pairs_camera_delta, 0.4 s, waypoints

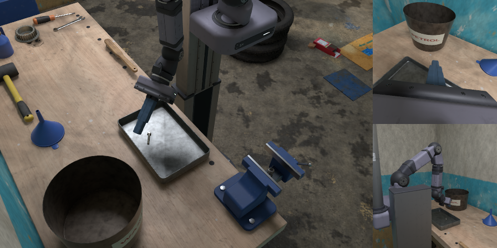R -154 20 1075, -40 92 -1, -87 -38 30, 0. Camera 956, 3 -64 -76

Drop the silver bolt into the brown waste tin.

position x=+6 y=+2 z=+24 rotation rx=+0.2 ry=-3.8 rz=-4.5 grip=+36
